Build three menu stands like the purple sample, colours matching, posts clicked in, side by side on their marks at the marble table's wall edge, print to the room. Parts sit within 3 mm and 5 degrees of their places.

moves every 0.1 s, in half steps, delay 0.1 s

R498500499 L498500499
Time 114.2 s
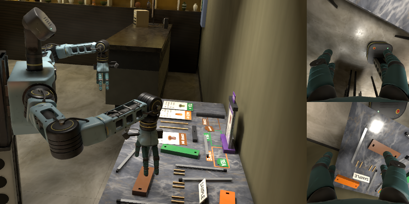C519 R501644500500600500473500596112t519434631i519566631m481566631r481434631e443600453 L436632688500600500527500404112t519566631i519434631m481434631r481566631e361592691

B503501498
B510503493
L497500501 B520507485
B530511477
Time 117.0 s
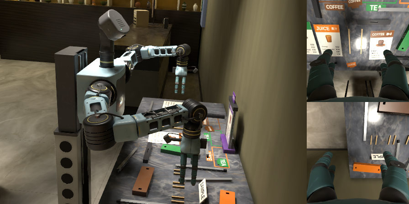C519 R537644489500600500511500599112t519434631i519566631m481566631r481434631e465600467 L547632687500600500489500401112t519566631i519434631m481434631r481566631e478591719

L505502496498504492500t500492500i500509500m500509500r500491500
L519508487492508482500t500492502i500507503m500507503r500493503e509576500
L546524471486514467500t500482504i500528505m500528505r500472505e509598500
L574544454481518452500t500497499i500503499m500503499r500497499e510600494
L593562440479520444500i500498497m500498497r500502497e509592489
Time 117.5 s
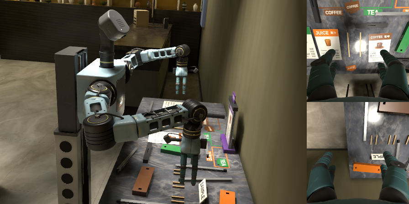C519 R537644489500600500511500599112t519434631i519566631m481566631r481434631e465600467 L551634685510599495485497401089t519553634i519449635m481449635r481551635e480603719

L603574432479518440500t500504497i500492496m500492496r500508496
L605582428480518438500t500499499i500499498m500499498r500501498
L606588426481516436500t500484502i500523502m500523502r500477502
L602594424481514432500t500498500i500502500m500502500r500498500
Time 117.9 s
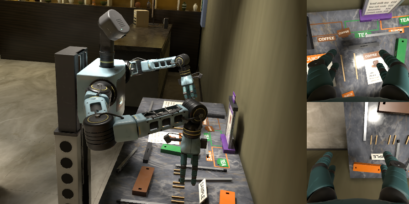C519 R537644489500600500511500599112t519434631i519566631m481566631r481434631e465600467 L567645674538591482473492404094t519555631i519445631m481445631r481555631e480617716

L598600427481514427500
L589602431480512425500
L579596437480510425500e468628431
L562582450485508432500e468614431
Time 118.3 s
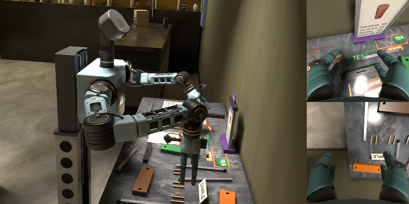C519 R537644489500600500511500599112t519434631i519566631m481566631r481434631e465600467 L584660663566569470464494407089t519553631i519447632m481447632r481553632e478634709

L544564463488506443500t500501500
L527546476493502459500
L517530486495500472500
L508518493495500484500
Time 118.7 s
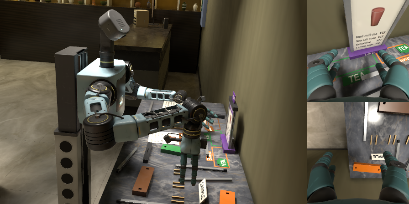C519 R537644489500600500511500599112t519434631i519566631m481566631r481434631e465600467 L592669657581546464460499408092t519554631i519446631m481446631r481554631e474646702

hold
hold
L500500500499500497500
hold
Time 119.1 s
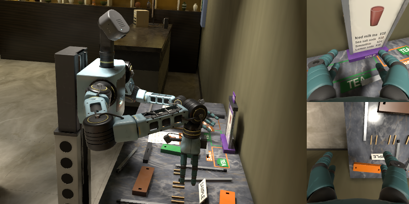C519 R537644489500600500511500599112t519434631i519566631m481566631r481434631e465600467 L593671656583541463460500409092t519554631i519446631m481446631r481554631e474646701

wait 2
L497498501
hold
L505506498
L517520494
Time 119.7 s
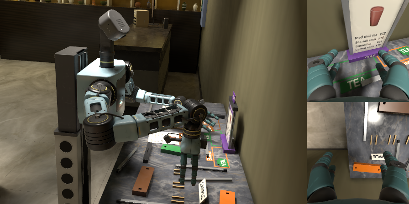C519 R537644489500600500511500599112t519434631i519566631m481566631r481434631e465600467 L593671656584540463460500409092t519554631i519446631m481446631r481554631e474647701

L531534490500498500500
L537544487
L541546484502498501500
L541546484502498501500
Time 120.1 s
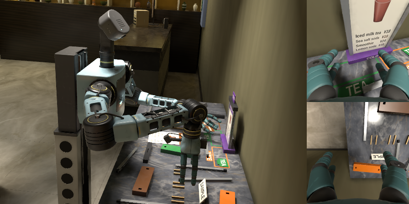C519 R537644489500600500511500599112t519434631i519566631m481566631r481434631e465600467 L598677654584540464460500408092t519554631i519446631m481446631r481554631e479649697

L537540487
L529532489
L524522490500498500500
L518518492
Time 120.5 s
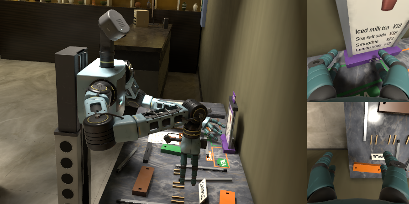C519 R537644489500600500511500599112t519434631i519566631m481566631r481434631e465600467 L604683652584541464461500408092t519554631i519446631m481446631r481554631e484651693

L516512493
L513508489
L510502487
L508500486
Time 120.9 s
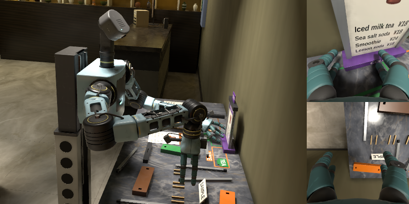C519 R537644489500600500511500599112t519434631i519566631m481566631r481434631e465600467 L607685651584541465461500408092t519554631i519446631m481446631r481554631e487652690

L507498483
L508498482
L508498482
L508498482
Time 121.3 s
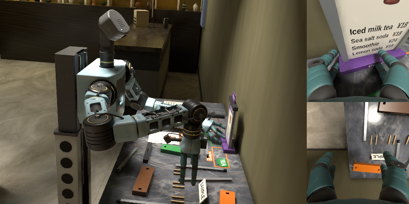C519 R537644489500600500511500599112t519434631i519566631m481566631r481434631e465600467 L608685648584541465461500408092t519554631i519446631m481445631r481554631e488653688

L509500480
L510500478
L511498476m500503500
L511498476m500505501
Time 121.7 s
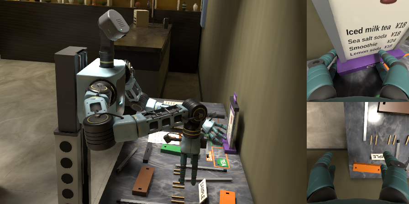C519 R537644489500600500511500599112t519434631i519566631m481566631r481434631e465600467 L609685645584541465461500408092t519554631i519446631m481441630r481554631e490654685

L510498478m500507501
L508498482m500508502
Lm500509502r500499500
L503498490m500510502
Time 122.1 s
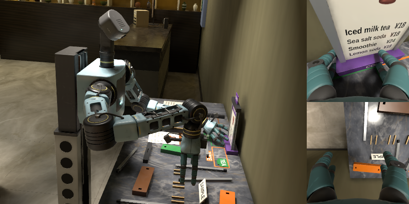C519 R537644489500600500511500599112t519434631i519566631m481566631r481434631e465600467 L611685643584541465461500408092t519554631i519446631m481441630r481554631e491655683

Lm500511502
Lm500511502
Lm500511502
Lm500511502
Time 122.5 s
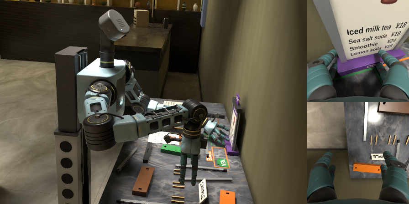C519 R537644489500600500511500599112t519434631i519566631m481566631r481434631e465600467 L611685642584541465462501408092t519554631i519446631m481445631r481555631e491655683

Lr500498500
hold
hold
hold
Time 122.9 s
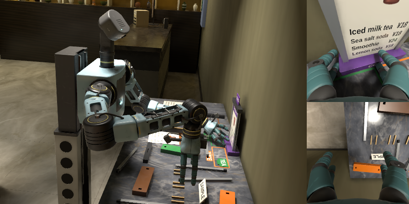C519 R537644489500600500511500599112t519434631i519566631m481566631r481434631e465600467 L611685642584541465462500408092t519554631i519446631m481448632r481554631e491655682

hold
Lm500505500
L497500501
L494498506m500503500
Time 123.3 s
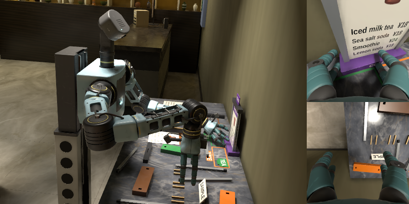C519 R537644489500600500511500599112t519434631i519566631m481566631r481434631e465600467 L611685642584541465461500408092t519554631i519446631m481450632r481554631e491655682

L490496513m500502500r500501500
L479484518m500501500
L468470521m500497500
L458458522m500495500
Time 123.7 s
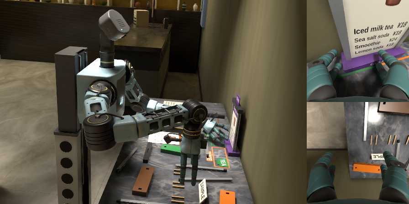C519 R537644489500600500511500599112t519434631i519566631m481566631r481434631e465600467 L609683644584541465461500408092t519554631i519446631m481451632r481554631e489655685

L453452522
L452450521498502499500
L453454517
L464464514
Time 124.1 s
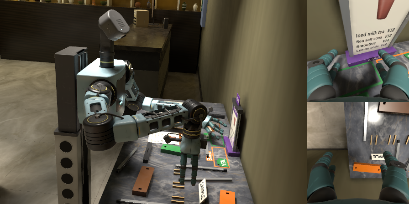C519 R537644489500600500511500599112t519434631i519566631m481566631r481434631e465600467 L601676647584541464461500408092t519554631i519446631m481447632r481554631e482653691

L476476510
hold
hold
hold
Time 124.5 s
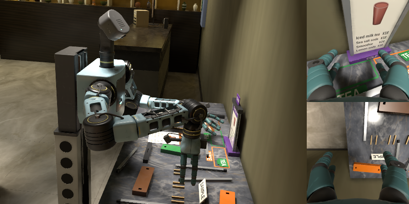C519 R537644489500600500511500599112t519434631i519566631m481566631r481434631e465600467 L599673648584541464461500408092t519554631i519446631m481447632r481554631e480653693

L497498501
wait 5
L497498501
hold
hold
hold
L473482503
L444464505
L409440511e424490529
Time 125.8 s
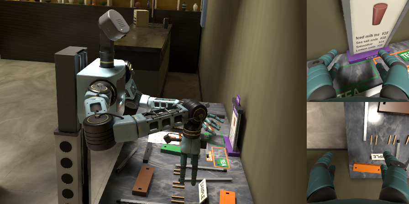C519 R537644489500600500511500599112t519434631i519566631m481566631r481434631e465600467 L597672648584541464461500408092t519554631i519446631m481447632r481554631e477652694

L387426512
L390426512
L408438508
L442460504
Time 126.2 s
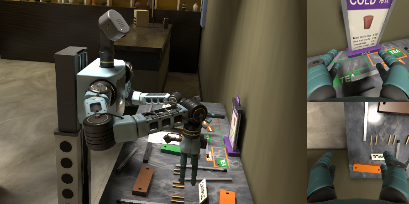C519 R537644489500600500511500599112t519434631i519566631m481566631r481434631e465600467 L581661650584541464461500408092t519554631i519446631m481447632r481554631e463649699

L469478501
hold
hold
hold
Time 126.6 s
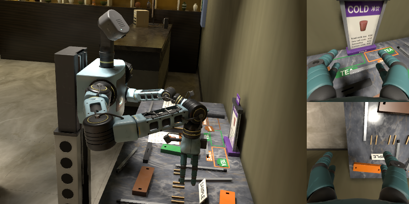C519 R537644489500600500511500599112t519434631i519566631m481566631r481434631e465600467 L576658651584541464461500408092t519554631i519446631m481447632r481554631e460648700

hold
B501503500
B506513500
B512527499
B518541499
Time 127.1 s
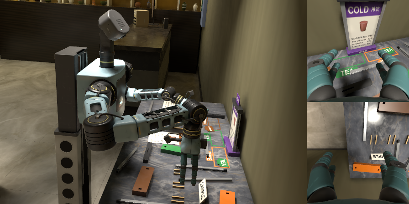C519 R538644491500600501511499599112t519434631i519566631m481566631r481434631e468600472 L577657652584541464461500408092t519554631i519446631m481447632r481554631e463648705

B523550499
B525555499
B525555499
B523551499
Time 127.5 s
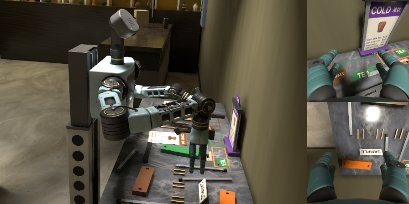C519 R551644512500600500511500599112t519434631i519566631m481566631r481434631e479600492 L590658673584541464460499408092t519554631i519446631m481447632r481554631e476648725

B520543499
B514531499
B507516500
hold
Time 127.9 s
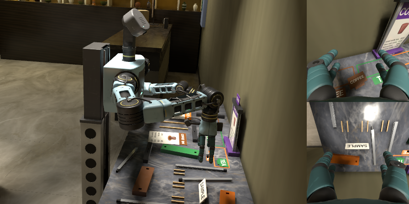C519 R559644528500600499511501599112t519434631i519566631m481566631r481434631e486600505 L599658689584541463460499408092t519554631i519446631m481447632r481554631e483648738

hold
hold
hold
hold
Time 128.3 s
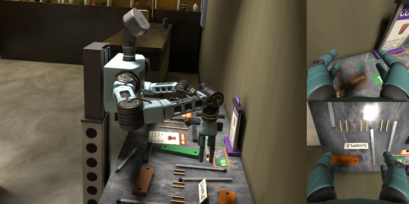C519 R559644526500600500511500599112t519434631i519566631m481566631r481434631e487600505 L598657687584541464460500408092t519554631i519446631m481447632r481554631e483648738

hold
hold
hold
hold
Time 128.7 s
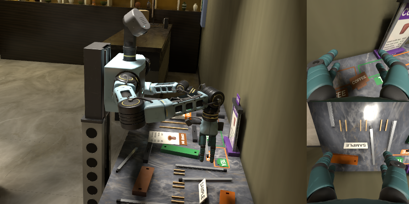C519 R559644527500600500511500599112t519434631i519566631m481566631r481434631e487600505 L599657688584541464460500408092t519554631i519446631m481447632r481554631e483648738

hold
hold
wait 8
R500500504t500501500i500499500m500499500r500501500
R512510523t500512500i500488500m500488500r500512500
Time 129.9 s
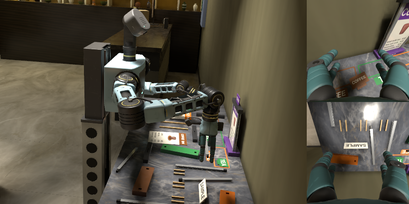C519 R559644527500600500511500599112t519434631i519566631m481566631r481434631e487600505 L599657688584541464460500408092t519554631i519446631m481447632r481554631e483648738

R525522549
R544538580t500511500i500489500m500489500r500511500
R557550603t500510499i500490499m500490499r500510499
R567558618t500511498i500490500m500490500r500511500
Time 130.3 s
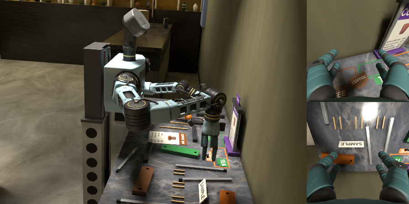C519 R565649536499600500511500599088t519448631i519552632m481552632r481448631e495602507 L599657688584541464460500408092t519554631i519446631m481447632r481554631e483648738

R571560623t500511493i500489495m500489495r500511495
R569562626t500506498i500492499m500492499r500508499
R571562627t500517498i500473497m500473497r500527497e602526567
R569562626501498498500t500503499i500495498m500495498r500505498
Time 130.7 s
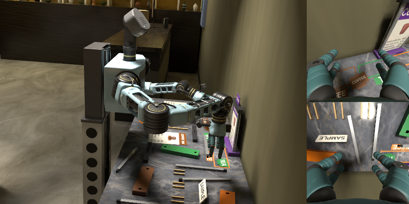C519 R576659555499600500511500599061t519461628i519539630m481539630r481462630e512607515 L599658688584541464460500408092t519554631i519446631m481447632r481554631e483648738

R571560627t500512496i500481496m500481496r500519496
R571560627t500493497i500509495m500509495r500490495
R570560624t500501499i500497499m500497499r500503499
R560554609t500492500i500512499m500512499r500488499
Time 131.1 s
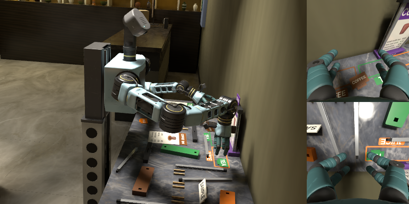C519 R588668575499600500510500599051t519465625i519532626m481532626r481468626e527612529 L599658688584541464460500408092t519554631i519446631m481447632r481554631e483648738

R550544590t500495499i500508498m500508498r500492498
R534532565
R524520543
R514512524
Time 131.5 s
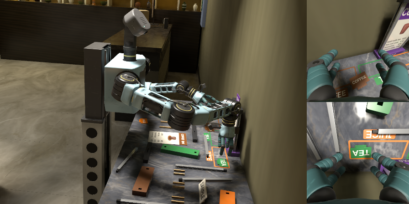C519 R595674587499600500510500599063t519460624i519539624m481539624r481460624e534615541 L599658688584541464460500408092t519554631i519446631m481447632r481554631e483648738

R507506513
hold
hold
R500498500
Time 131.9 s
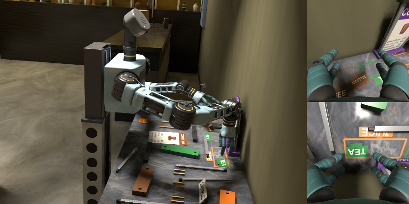C519 R596675589500600500510500599064t519460624i519540624m481540624r481460624e535615543 L599658688584541464460500408092t519554631i519446631m481447632r481554631e483648738

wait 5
R497498498
R495498497
hold
hold
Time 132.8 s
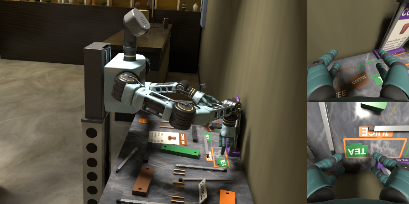C519 R596675589500600500510500599064t519460624i519540624m481540624r481460624e534615543 L599658688584541464460500408092t519554631i519446631m481447632r481554631e483648738

hold
hold
R497526498500498500500
R496552495500494500500
R494576494500492500500
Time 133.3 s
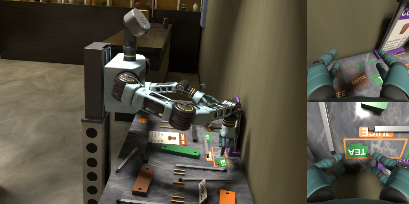C519 R596678588500600500510500600064t519460624i519540624m481540624r481460624e534616543 L599658688584541464460500408092t519554631i519446631m481447632r481554631e483648738

R494582494501492498500
R494566494501494498500e496522507
R495546497
R497528498
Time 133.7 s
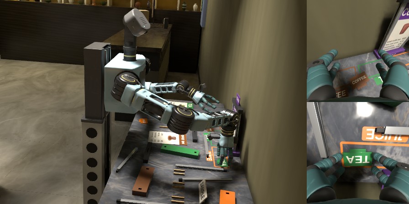C519 R595689588500600500506500600064t519460624i519540624m481540624r481460624e533620544 L599658688584541464460500408092t519554631i519446631m481447632r481554631e483648738

R498520499t500505495i500494493m500494493r500506493
R498516499t500507493
R498514499t500507493i500494493m500494493r500507493
Rt500505496i500501500m500501500
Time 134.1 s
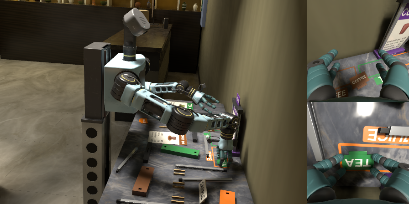C519 R595692588500600500505500600057t519464618i519537619m481537619r481464618e533621545 L599658688584541464460500408092t519554631i519446631m481447632r481554631e483648738

Rt500502501i500495501m500496501r500504501
Rt500505501i500491499m500491499r500508500
Rt500506500i500486498m500486498r500511499
R498504499m500487497
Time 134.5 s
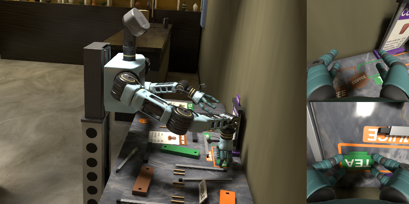C519 R595692588500600500505500600057t519464619i519537619m481537619r481464619e533621545 L598657688584540464460500408092t519554631i519446631m481447632r481554631e483648738

R498496499t500507499i500488498
R499486497
R498472499
R498458499
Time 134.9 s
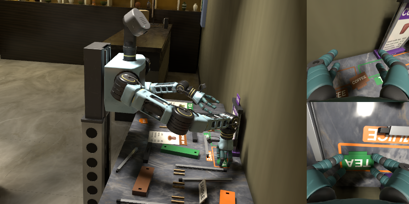C519 R595690588500600500506500600057t519464619i519537619m481536619r481463619e533621544 L599658688584541464460500408092t519554631i519446631m481447632r481554631e483648738

R496452500
R497460498
R498474499
hold
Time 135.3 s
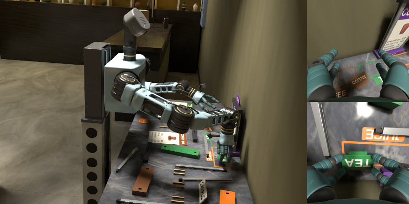C519 R595684588500600500505500600057t519464619i519537619m481536619r481463619e533618543 L599658688584541464460500408092t519554631i519446631m481447632r481554631e483648738

hold
hold
hold
R471482502
R444464505
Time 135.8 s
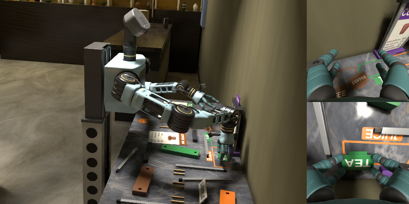C519 R595683588500600500506500600057t519464619i519537619m481536619r481463619e533618542 L599658688584541464460500408092t519554631i519446631m481447632r481554631e483648738

R410440509
R388426511e465474432
R389426509
R407438507
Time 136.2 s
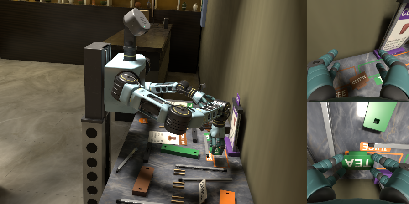C519 R580673590501600500506500600057t519464619i519537619m481536619r481463619e528615533 L599658688584541463460500408092t519554631i519446631m481447632r481554631e483648738

R438460504
hold
hold
hold
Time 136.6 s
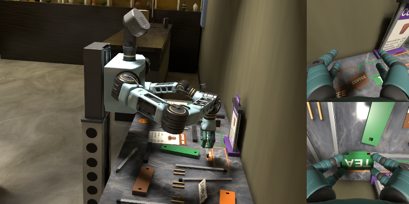C519 R573669590501600500506500600057t519464619i519537619m481536619r481463619e526613529 L599658688584541464460500408092t519554631i519446631m481447632r481554631e483648738

hold
hold
B497498500
B487493500
B474486500
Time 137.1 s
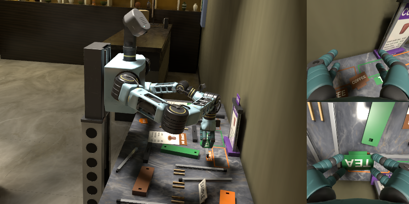C519 R572669590500600500506500600057t519464619i519537619m481536619r481463619e524613528 L598658688584541463460499408092t519554631i519446631m481447632r481554631e481648737

B461478500
B452473500
R493498496 B447471500
B448471500
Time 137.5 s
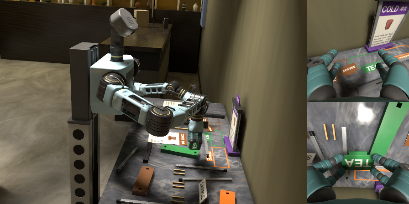C519 R551668581500600500506500600057t519464619i519537619m481536619r481463619e505613520 L577657679584540464460500408092t519554631i519446631m481447632r481554631e462648729

B453474500
B462479500
B474486500
B488493500
